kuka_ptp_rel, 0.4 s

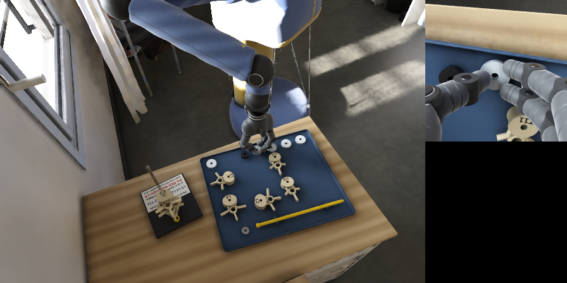R joints 29 112 -47 129 -66 5 54, 382 -656 33, 1 0 -100, 47 88 0, 11, tips 0 -17 176, 15 16 178, -15 16 179. Torso joints 504. Base. Camera 742 -1154 935, -46 37 -81, 74 67 -11

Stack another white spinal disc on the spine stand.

PTP_REL {A1 0.18, A2 0.37, A3 6.41, A4 -0.86, A5 -4.97, A6 4.42, A7 2.16}
GRIP(0.0)
SET_torso({t1 -1.1})
